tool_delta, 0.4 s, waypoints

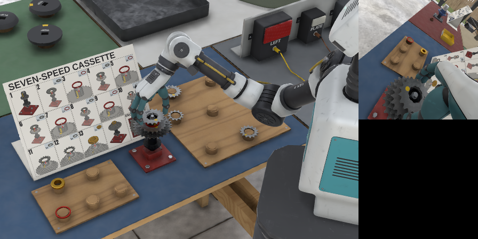R -44 1134 1350, 3 100 -9, -84 -2 -55, 72, tips 16 4 124, 23 91 125, 6 91 125, -10 41 59, -22 41 53. Base. Camera 1296, 2 65 76, 100 -3 0

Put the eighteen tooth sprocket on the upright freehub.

R499499501498498499485t499505500i500497500m500497500r500500500l500500500 B500500500
